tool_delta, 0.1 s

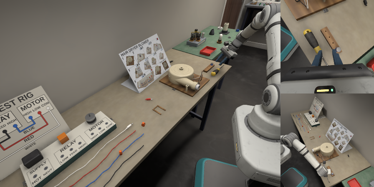R 564 637 1081, -49 87 6, -29 -23 93, 33. Base. Camera 701, -5 64 77, 100 8 0

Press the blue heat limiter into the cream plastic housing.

R495506500488514526500 B500500500
